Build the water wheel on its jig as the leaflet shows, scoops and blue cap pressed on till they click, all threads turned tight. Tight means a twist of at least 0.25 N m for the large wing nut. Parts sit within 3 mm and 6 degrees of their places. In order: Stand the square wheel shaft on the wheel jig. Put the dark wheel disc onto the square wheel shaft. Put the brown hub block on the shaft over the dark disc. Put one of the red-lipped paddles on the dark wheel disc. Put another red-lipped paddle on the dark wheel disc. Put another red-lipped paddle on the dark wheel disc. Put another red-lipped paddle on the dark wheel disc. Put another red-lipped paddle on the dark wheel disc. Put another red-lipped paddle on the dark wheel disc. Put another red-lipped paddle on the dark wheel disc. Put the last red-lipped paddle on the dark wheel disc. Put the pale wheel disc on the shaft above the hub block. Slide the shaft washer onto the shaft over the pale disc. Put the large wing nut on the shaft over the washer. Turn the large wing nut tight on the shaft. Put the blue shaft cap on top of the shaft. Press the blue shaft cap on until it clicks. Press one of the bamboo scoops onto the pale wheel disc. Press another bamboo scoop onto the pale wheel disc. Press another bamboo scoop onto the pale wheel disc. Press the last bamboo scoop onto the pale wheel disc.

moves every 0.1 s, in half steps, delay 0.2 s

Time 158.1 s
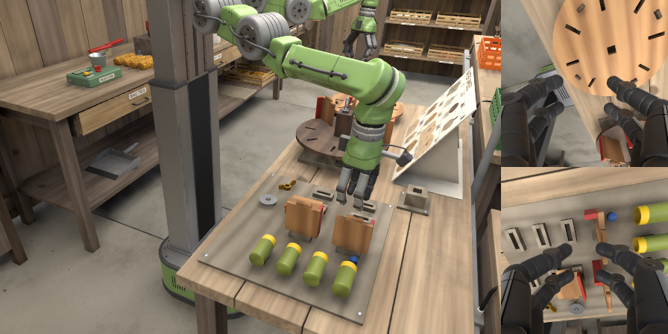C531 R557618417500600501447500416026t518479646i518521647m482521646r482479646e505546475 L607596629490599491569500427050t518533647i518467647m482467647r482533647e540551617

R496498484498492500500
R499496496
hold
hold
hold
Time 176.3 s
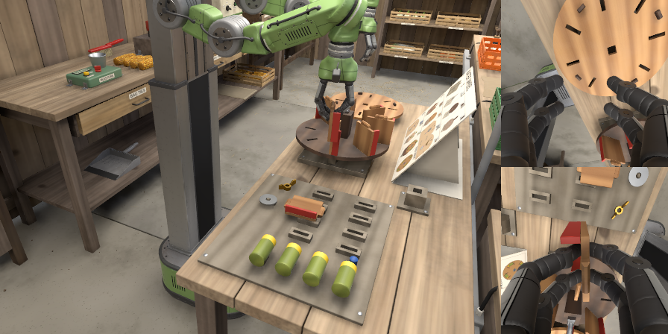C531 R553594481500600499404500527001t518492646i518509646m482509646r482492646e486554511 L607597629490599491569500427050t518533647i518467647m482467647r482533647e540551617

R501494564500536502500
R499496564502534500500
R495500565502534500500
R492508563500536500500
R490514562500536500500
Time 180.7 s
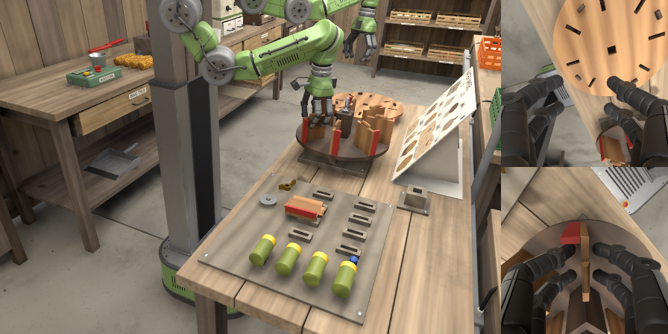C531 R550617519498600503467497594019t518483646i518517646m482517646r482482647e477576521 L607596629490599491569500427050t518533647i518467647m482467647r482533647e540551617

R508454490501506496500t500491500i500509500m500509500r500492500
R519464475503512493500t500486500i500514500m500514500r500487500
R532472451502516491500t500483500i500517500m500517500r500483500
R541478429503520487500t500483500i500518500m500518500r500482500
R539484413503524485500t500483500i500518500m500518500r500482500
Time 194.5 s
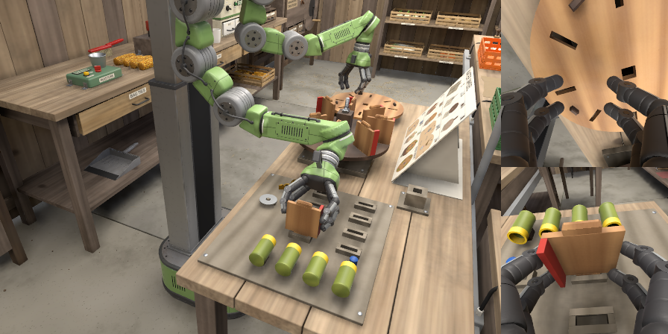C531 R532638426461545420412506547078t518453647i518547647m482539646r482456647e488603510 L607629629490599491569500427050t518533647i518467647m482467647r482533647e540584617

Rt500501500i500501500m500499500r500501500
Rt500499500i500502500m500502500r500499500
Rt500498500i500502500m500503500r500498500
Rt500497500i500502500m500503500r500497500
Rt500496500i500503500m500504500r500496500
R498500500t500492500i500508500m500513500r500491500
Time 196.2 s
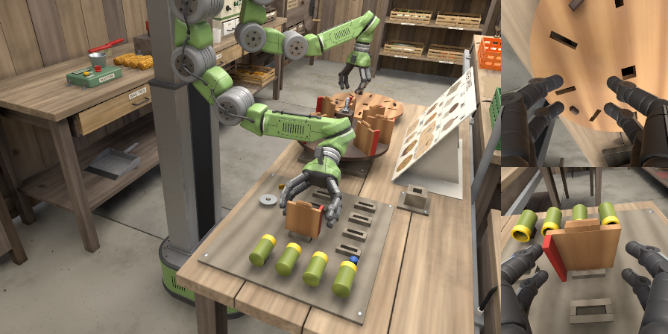C531 R534636429461545420412506547095t518445647i518556647m482555646r482445647e488602511 L607629629490599491569500427050t518533647i518467647m482467647r482533647e540584617

R508486508515522492500i500489500m500487500r500512500
R508482506516526490500i500489500m500488500r500512500
R510480506518528488500t500503500i500488500m500488500r500512500
R509478502517528486500t500503500i500488500m500488500r500512500
R505476497515528486500t500505500i500488500m500488500r500512500
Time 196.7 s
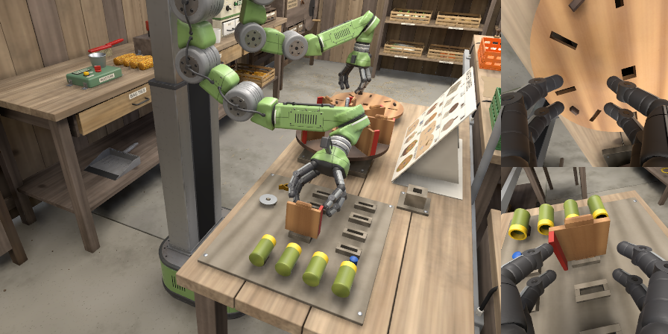C531 R537632434452554431420506560071t518457647i518544647m482542646r482457647e496597508 L607629629490599491569500427050t518533647i518467647m482467647r482533647e540584617

R504476493515528484500t500510500i500488500m500488500r500512500
R504476491515530484500t500512500i500488500m500494500r500511500
R502476489515528484500t500512500i500494500m500495500r500505500
R499476488512528483500t500506500m500499500
R497478488512528481500t500509498i500485496m500484496r500515496
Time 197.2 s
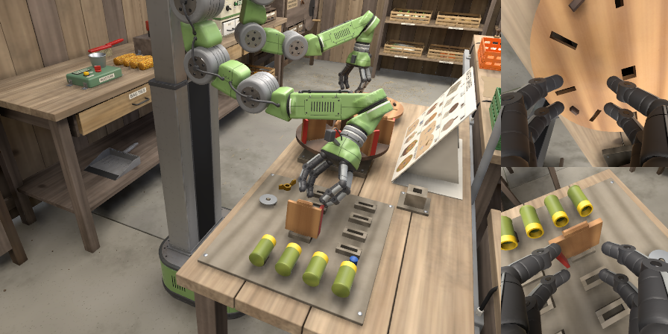C531 R539627434445570454440505580042t518468647i518526647m482525646r482475647e505587499 L607629629490599491569500427050t518533647i518467647m482467647r482533647e540584617

R497478486510528481500t500502500i500498500m500498500r500502500
R497478486510528481500t500504499i500495499m500496499r500505499
R494480485508528482500t500501501i500505502m500505502r500495502
R492480485508528480500i500503501r500496501
R490480486508528480500
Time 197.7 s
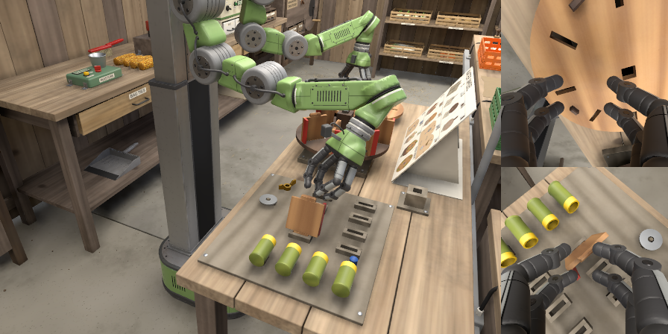C531 R539621431449583477464504593024t518478646i518518646m482518645r482483646e508578490 L607629629490599491569500427050t518533647i518467647m482467647r482533647e540584617

R490480484506528480500
R488482484503528479500i500501500
R487482487503528479500
R485484487501528479500
R482486486501528479500
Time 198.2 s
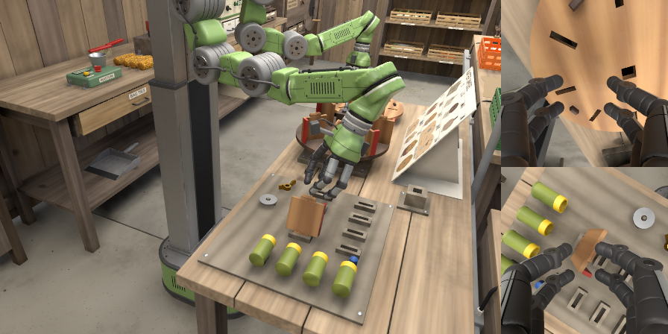C531 R538617427462592494491503600026t518479647i518520647m482520647r482479647e505570483 L607629629490599491569500427050t518533647i518467647m482467647r482533647e540584617

R479492489499528480500
R477494491499528480500
R478500493497528480500
R478506495497528480500
R481512498495526481500
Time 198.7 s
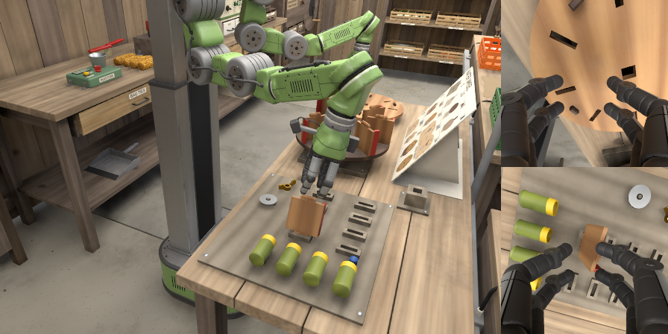C531 R534614424480598502518502598026t518479647i518521647m482521647r482479647e498570480 L607629629490599491569500427050t518533647i518467647m482467647r482533647e540584617

R485516499495524481500
R490516502496520484500
R494510501496516491500
R498506500497510495500
R498502500
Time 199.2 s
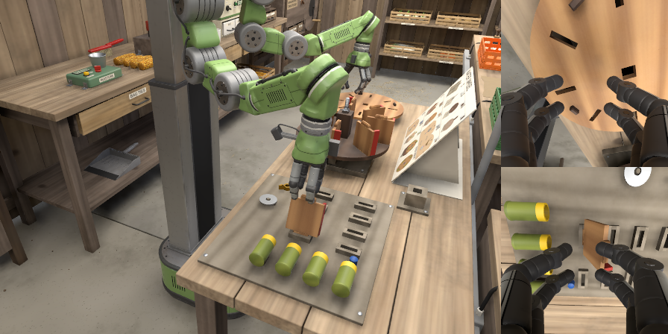C531 R530617423498600501540500591026t518479647i518521647m482521647r482479647e490581482 L607629629490599491569500427050t518533647i518467647m482467647r482533647e540584617

hold
hold
R501502506497500503500t500503500i500497500m500497500r500503500
R505504513491500504500t500504499i500494499m500495499r500505499
R509508522483500508500t500513495i500482493m500482493r500518493e506518534
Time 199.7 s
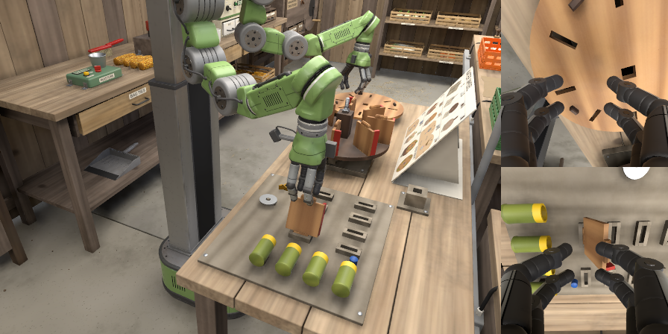C531 R530618423500600499545501590026t518479647i518521647m482520647r482479647e490584483 L607629629490599491569500427050t518533647i518467647m482467647r482533647e540584617

R513510528476500512500t500502499i500497499m500497499r500503499e504520544
R514512534473500515500t500507498i500489496m500489496r500511496e504522551
R514514534471500515500t500496502i500507503m500507503r500493503e499524549
R512516526474500512500t500496502m500507503e498524542
R506520515478500509500i500508503e499528529 Le502498500
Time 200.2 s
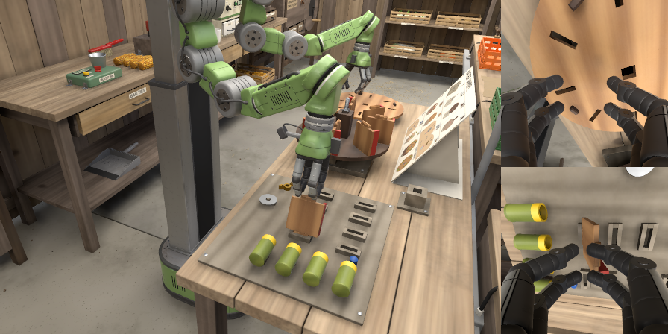C531 R533621429490597480543522587004t518488644i518508643m482508643r482491643e490590495 L607629629490599491569500427050t518533647i518467647m482467647r482533647e540584617

R498530500487500507500
R493540489r500499501
R492540485
R491534488
R494518493
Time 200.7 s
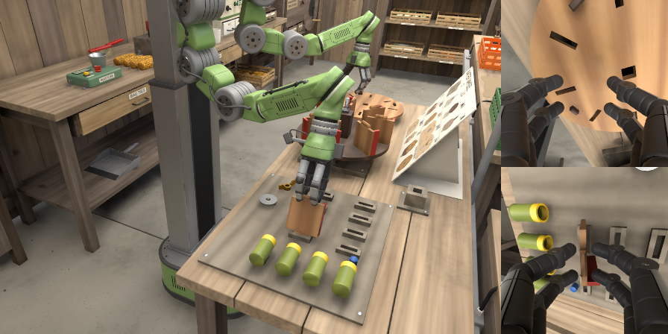C531 R534628431483593467541537583017t518483646i518516646m482516647r482484646e489595499 L607629629490599491569500427050t518533647i518467647m482467647r482533647e540583617

hold
hold
Rt500502500i500498500m500497500r500503500
Rt500504500i500495500m500495500r500505500
Rt500504500m500495500r500505500
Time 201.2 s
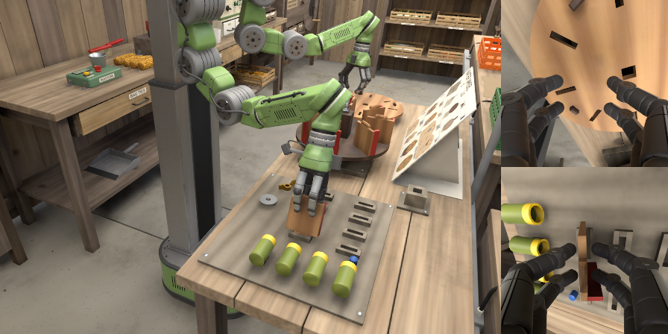C531 R533633429484593467541537583017t518483646i518516646m482516647r482484647e489597499 L607629629490599491569500427050t518533647i518467647m482467647r482533647e540583617

Rt500504500i500495500m500495500r500506500
Rt500504500i500495500m500495500r500506500
Rt500505500i500495500m500495500r500500499
Rt500505498i500492497m500491497r500510496
Rt500517491i500474485m500474485r500528484
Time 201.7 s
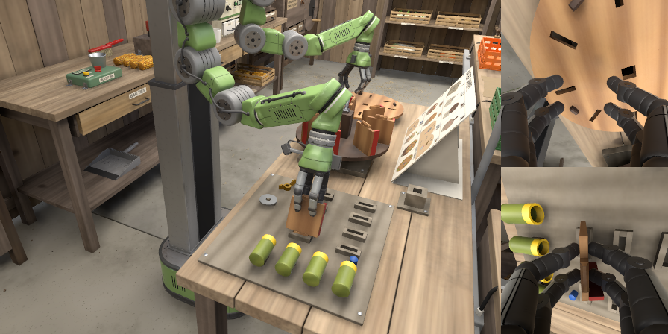C531 R533633429484593467541537583005t518489647i518510647m482510647r482489648e489597499 L607629629490599491569500427050t518533647i518467647m482467647r482533647e540583617

Rt500528482i500461472m500461471r500542471
Rt500531479i500457466m500457465r500544465
Ri500458467m500458466r500544466
R499492502r500543467
R499486504t500529481
R501484506
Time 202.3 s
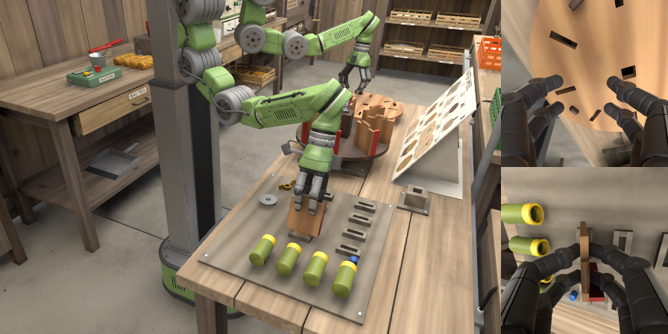C531 R533633429483593467541537583001t518492645i518509646m482508646r482492646e489597499 L607629629490599491569500427050t518533647i518467647m482467647r482533647e540583617

R501484506
R501484506
R501486504
R499492502
hold
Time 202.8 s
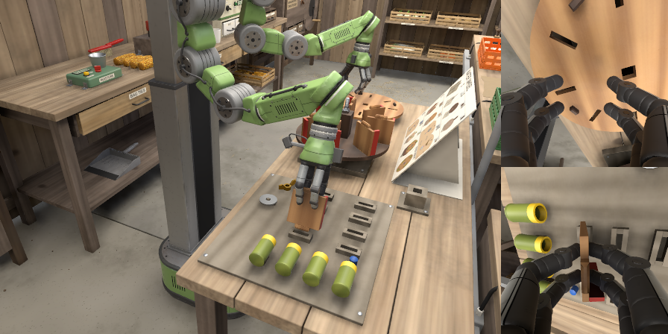C531 R534629430484593467541537583001t518492645i518509646m482508646r482492646e489596499 L607629629490599491569500427050t518533647i518467647m482467647r482533647e540583617

R498498500
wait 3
R498496500e499496502 L498496500e500498500
R498486500e499486502 L498486500e500488500
R498472500e502476500 L498472500e502474500
R498458500e502468500 L498458500e502464500
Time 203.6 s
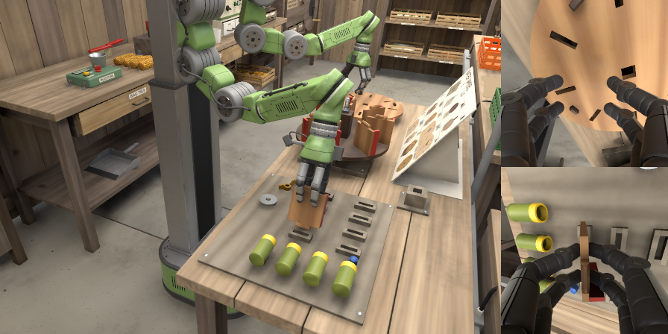C531 R534627431484593467541537583001t518492645i518509646m482508646r482492646e489594499 L607628629490599491569500427050t518533647i518467647m482467647r482533647e540582617

R498458500e502466500 L496458501e502464500
R498462500e500466500 L498462500e502466500
R498466500e500468500 L498466500e502468500
R498466500e500468500 L498466500e502468500
R498468500e500468500 L498468500e502468500
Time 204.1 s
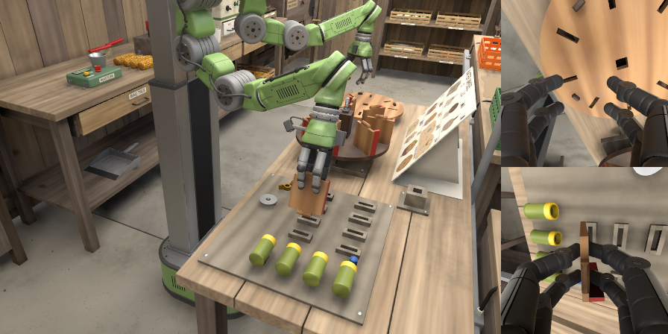C531 R534617431484593467541537583001t518492645i518509646m482508646r482492646e490587499 L607618629490599491569500427050t518533647i518467647m482467647r482533647e540575617

R498466500e500466500 L498466500e502466500
R498466500e500466500 L498466500e502466500
R498466500e500468500 L496466501e500468500
R498466500e500468500 L496466501e502468500
R498468500e500468500 L498468500e502468500
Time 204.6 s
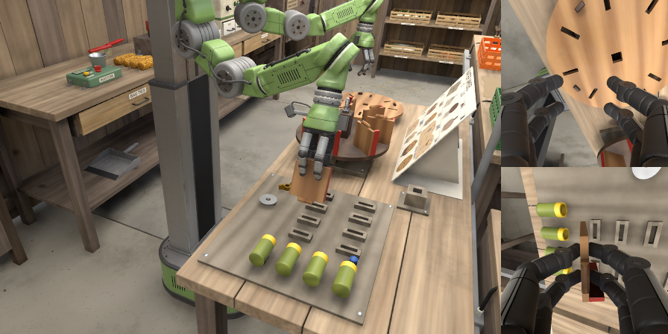C531 R534608431484593467541537583001t518492645i518509646m482508646r482492646e490576499 L607608629490599491569500427050t518533647i518467647m482467647r482533647e540564617

R498468500e500468500 L498468500e502468500
R498466500e500468500 L498466499e502468500
R498466500e500468500 L498466499e502468500
R498468500e500468500 L498468500e502470500
R498474500e499470502 L498474500e500474500
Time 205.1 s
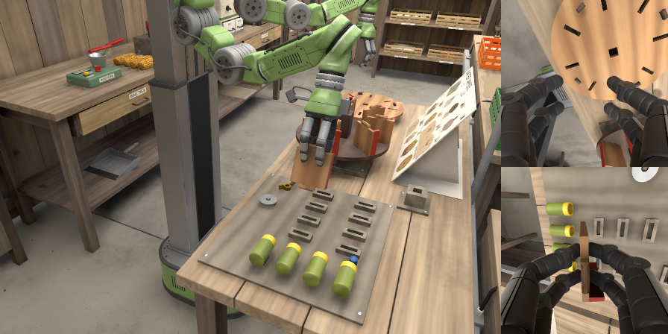C531 R534600431484593467541537583001t518492645i518509646m482508646r482492646e490569499 L607600629490599491569500427050t518533647i518467647m482467647r482533647e540557617

R498486500e499480502 L498486500e500484500
Ri500458466m500457466r500542468
L498498500
hold
hold
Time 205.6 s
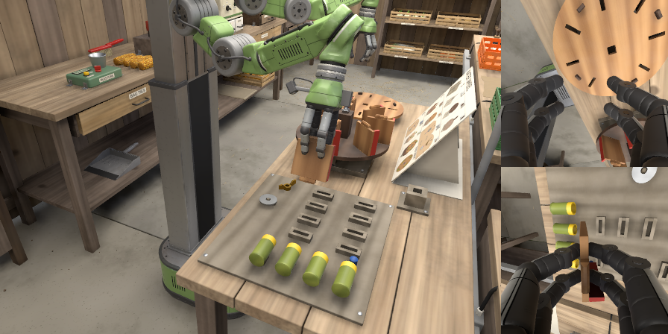C531 R534596431484593467541537583001t518492645i518508646m482508646r482491646e489563499 L607597629490599491569500427050t518533647i518467647m482467647r482533647e540551617

R501496506500494500500
R508496515500488500500
R516496523501480498500
R521494530503472497500
R527494535504468499500
R528494539504466499500
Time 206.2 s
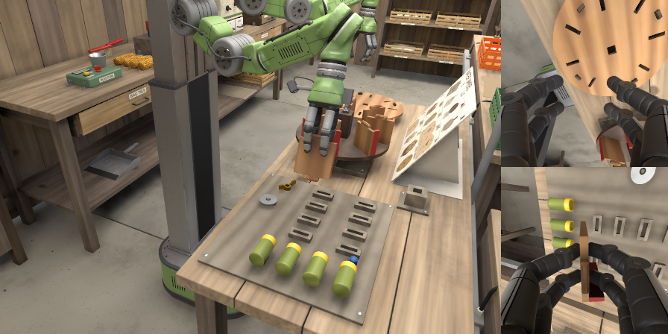C531 R536595433487593466534536587001t518492645i518508646m482508646r482491646e489563500 L607596629490599491569500427050t518533647i518467647m482467647r482533647e540551617

R526494541506464499500
R527494543506464499500
R524494542504466499500
R522496542504466499500
R523494544506464501500
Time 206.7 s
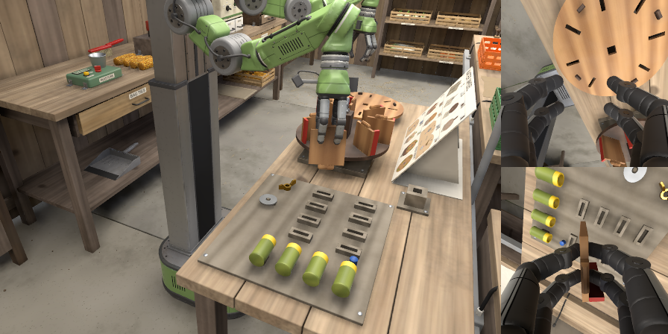C531 R545594444498595468505532595001t518492645i518508646m482508646r482491646e487564505 L607596629490599491569500427050t518533647i518467647m482467647r482533647e540551617

R523492544506464501500
R521494544506464501500
R519494545504466501500
R519494545504466501500
R517494545504464501500
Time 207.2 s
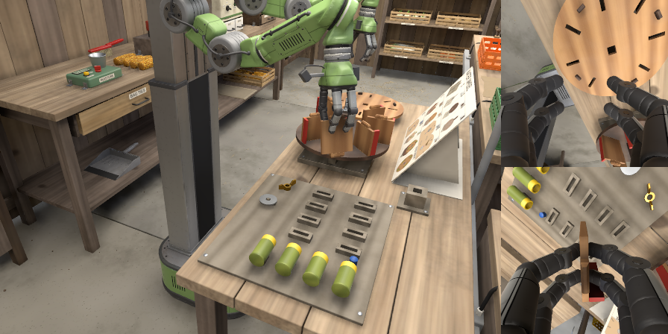C531 R552593456508596473473528592001t518492645i518508646m482508646r482491646e485563508 L607596629490599491569500427050t518533647i518467647m482467647r482533647e540551617

R517494545504464501500
R515494546504464501500
R513494546505464503500
R513494548505466503500
R511494549505466503500
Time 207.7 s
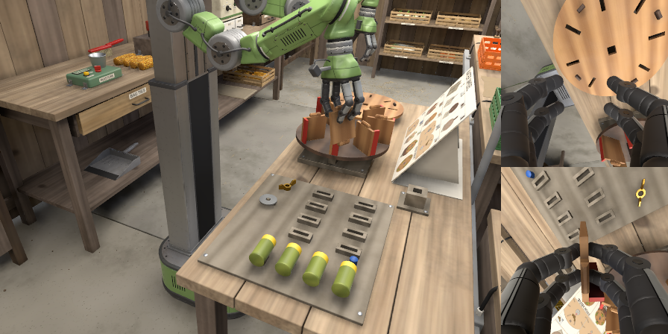C531 R557592469514597480444524579001t518492645i518508646m482508646r482491646e485562511 L607596629490599491569500427050t518533647i518467647m482467647r482533647e540551617

R509496547505464503500
R509494547505464503500
R508496550503464503500
R506496550503466503500
R505496548503466503500
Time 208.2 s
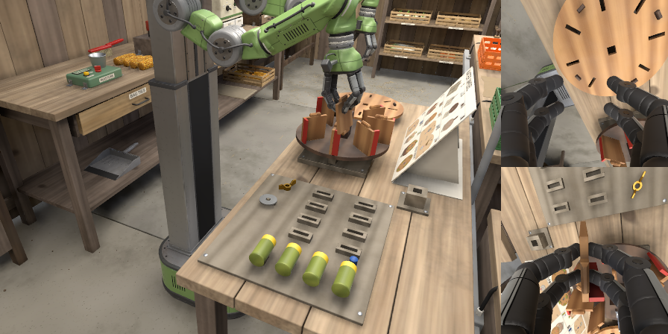C531 R561590482516598489420519557001t518492645i518508646m482508646r482491646e485560514 L607596629490599491569500427050t518533647i518467647m482467647r482533647e540551617

R503496549503464503500m500457465r500542469
R501498549503464503500
R499498549503466503500
R497498550501466504500
R495498550501464504500
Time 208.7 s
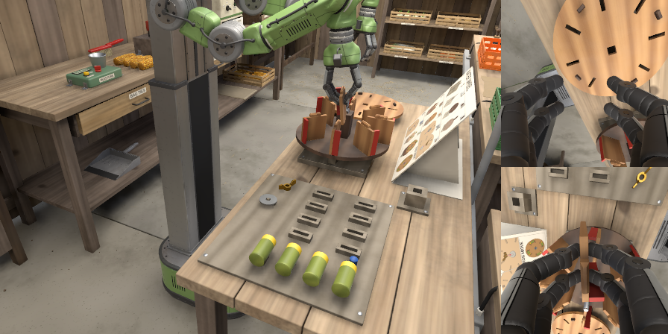C531 R563590497514599496404515524001t518492645i518508646m482508646r482491646e484558517 L607596629490599491569500427050t518533647i518467647m482467647r482533647e540551617

R495500550501464504500
R494502551501464506500
R491502549501464504500
R489504548501464504500
R489504548499466504500
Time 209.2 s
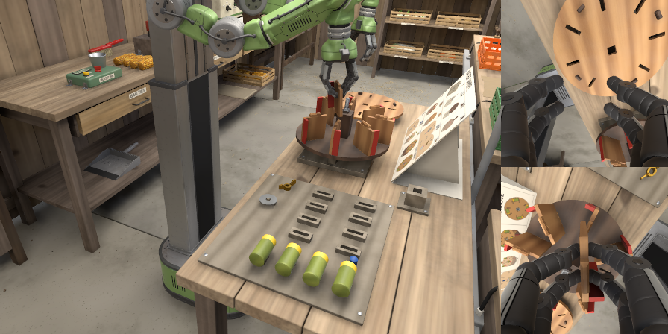C531 R562590510511599500401511494001t518492645i518508646m482508646r482491646e484556519 L607596629490599491569500427050t518533647i518467647m482467647r482533647e540551617

R487508548499466504500
R484510547499464504500
R482514545499464504500
R481516543499466504500
R481520541499466504500
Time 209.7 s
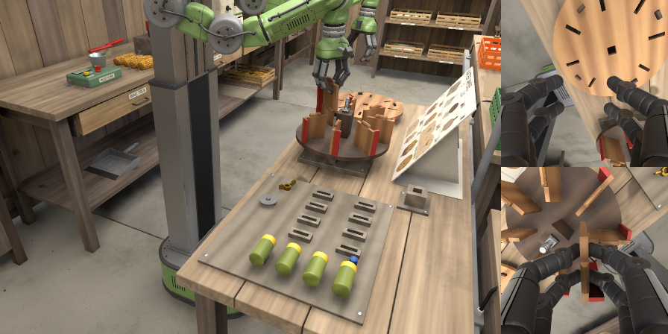C531 R559593525505600502409506458001t518492645i518508646m482508646r482491646e482554522 L607596629490599491569500427050t518533647i518467647m482467647r482533647e540551617

R481524540499464504500
R480530536499464502500
R481534531499466502500
R481538525499466502500
R484542518499466502500
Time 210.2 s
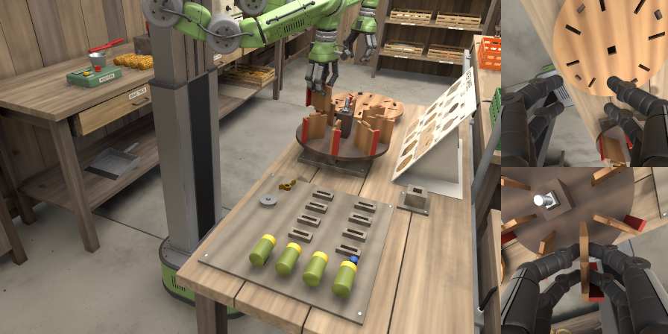C531 R554599535501600501425502433001t518492645i518508646m482508646r482491646e479555524 L607596629490599491569500427050t518533647i518467647m482467647r482533647e540551617

R487542513497468503500
R492538508496472501500
R495530503498478500500
R496522501500484500500
R496510501500490500500
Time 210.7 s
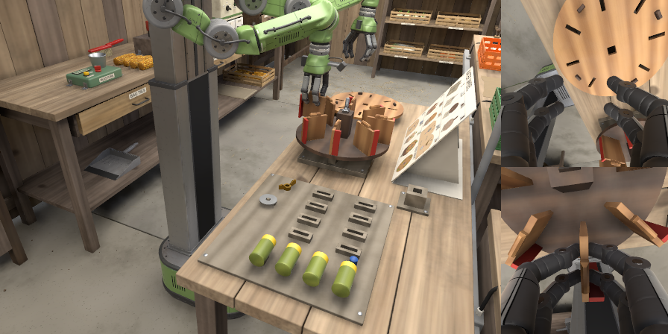C531 R551610540499600498449498414001t518492645i518508646m482508646r482491646e477559524 L607596629490599491569500427050t518533647i518467647m482467647r482533647e540551617

hold
R498498499
hold
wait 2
R498508499
R498516499
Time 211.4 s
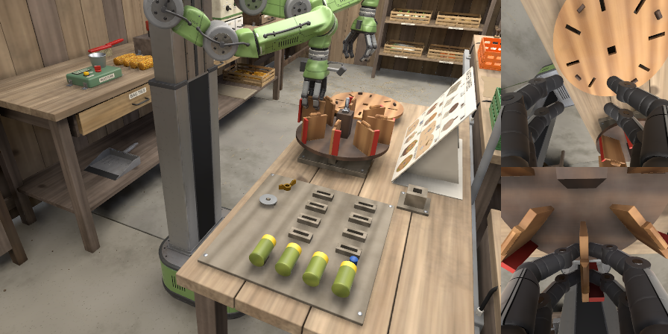C531 R551613540499600497456497410001t518492645i518508646m482508646r482491646e477560524 L607596629490599491569500427050t518533647i518467647m482467647r482533647e540551617

R498516499r500542470
R498510500
R498510500
R498510499
R496510499
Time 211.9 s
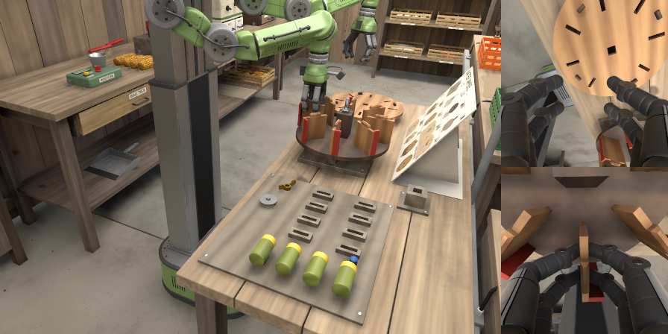C531 R551616540498600497456497410001t518492645i518508646m482508646r482491646e477561524 L607596629490599491569500427050t518533647i518467647m482467647r482533647e540551617

R496510499
hold
hold
R498502499
Rt500523487i500466477m500465476r500533480
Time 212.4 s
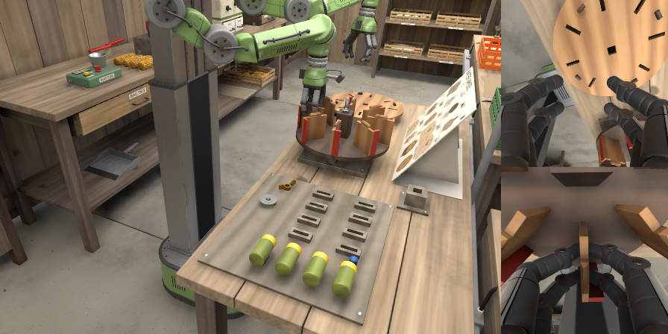C531 R551619540499600497456497410001t518491645i518508646m482508646r482491646e477562524 L607596629490599491569500427050t518533647i518467647m482467647r482533647e540551617

Rt500508496i500487494m500486494r500513495
Rt500499500i500500501m500500501r500500501
Rt500499500i500501500m500501500r500499500
Rt500499499i500501499m500501499r500499499
Rt500498500i500501499m500501499r500499499
Rt500495500i500505499m500506499r500494499
Rt500494501i500507500m500507500r500493500
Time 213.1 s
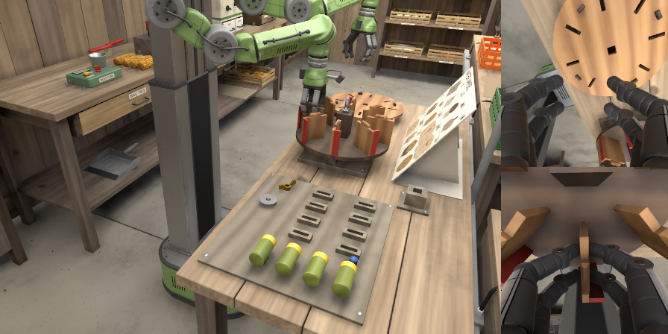C531 R551619540499600497456497410007t518489645i518511646m482511646r482489647e477562524 L607596629490599491569500427050t518533647i518467647m482467647r482533647e540551617

Ri500505501
Rm500502501r500498501
R498496499
R498482499
R498468499
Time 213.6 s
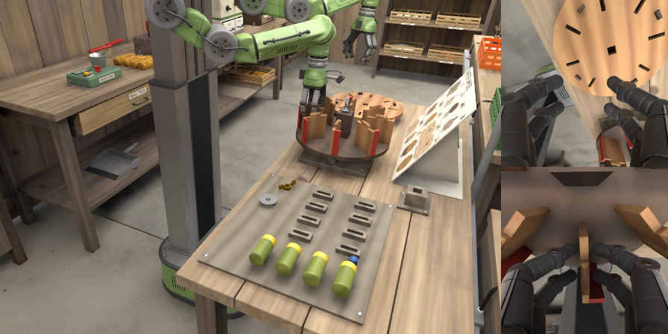C531 R551619540499600497456497410019t518483646i518517647m482518647r482482647e477562524 L607596629490599491569500427050t518533647i518467647m482467647r482533647e540551617

R498454500502504500500
R500448500502510501500t500497500i500503500m500503500r500497500
R501462498502522501500t500492500i500509500m500509500r500492500
R503480497503532503500t500487500i500514500m500514500r500487500
R505488497503534503500t500488500i500513500m500513500r500488500
